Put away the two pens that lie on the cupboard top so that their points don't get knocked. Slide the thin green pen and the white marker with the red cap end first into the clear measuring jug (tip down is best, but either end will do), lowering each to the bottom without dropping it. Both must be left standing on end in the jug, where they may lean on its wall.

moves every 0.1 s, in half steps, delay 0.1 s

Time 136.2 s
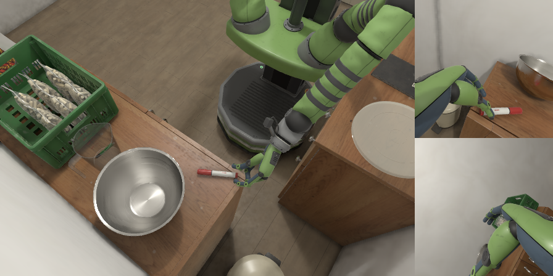C563 R461615459515503401401504485118t515472641i523610644m506610644e528612599 L520714328427568499498500600020t517483647i515430644m506467582e613608391

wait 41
Lt499506499
hold
hold
L500504503
L499512504t499503499i500501500
L497522505
L497528505t499501499i500503500
L497530505
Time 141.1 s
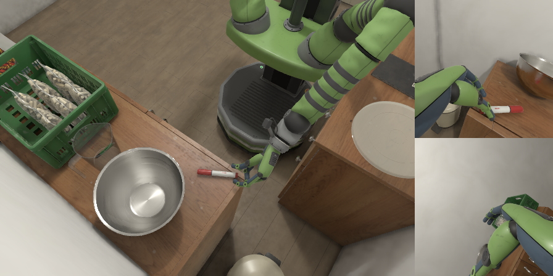C563 R461615459515503401401504485118t515472641i523610644m506610644e528612599 L519717328427568499498500600020t517484647i515432644m506467582e611610389

L499526504t499501499i500501500
L500520503i500501500
L500514503m500500499
hold
hold
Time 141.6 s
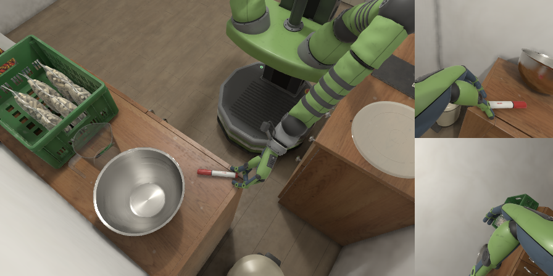C563 R461615459515503401401504485118t515472641i523610644m506610644e528612599 L519722328427568498498501600017t517482647i515434644m506467582e610612387

L502500501
Lt499495499i500505500
hold
Lt499495499i500506500
Lt499495499i500506500
Lt498495499i499506500
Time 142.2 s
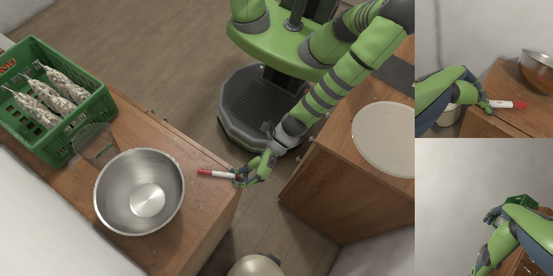C563 R461615459515503401401504485118t515472641i523610644m506610644e528612599 L519722328427568498498501600005t517473646i516439644m506466581e610612387

Lt498495499i499506500
Lt499498499i500504498
Lt499494500i501509496m501500497
Lt499490500i501513495m501500496
Lt499489499i501513495m501500496
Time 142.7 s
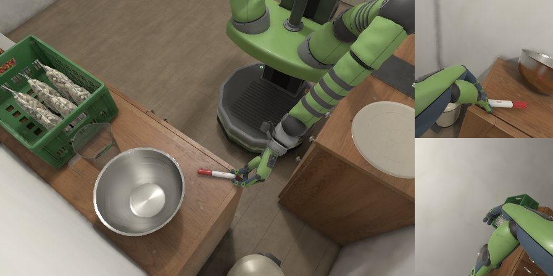C563 R461615459515503401401504485118t515472641i523610644m506610644e528612599 L519722328427568498498501600002t516470646i515441644m506466580e610612387

L502496501t500487500m500500496
L502490501m500500496
L502478501m500500496
L500464500t499492499i501509497m500500496
L502452501t499496499i501506498
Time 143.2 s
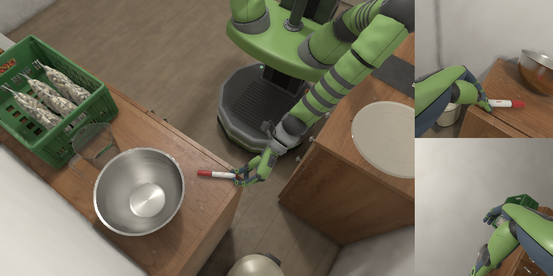C563 R461615459515503401401504485118t515472641i523610644m506610644e528612599 L519719329427568499498500600001t516470647i515442644m506466577e611610388

L502444501m500500496
L502444501m501500496
L502452501
L502464501
hold
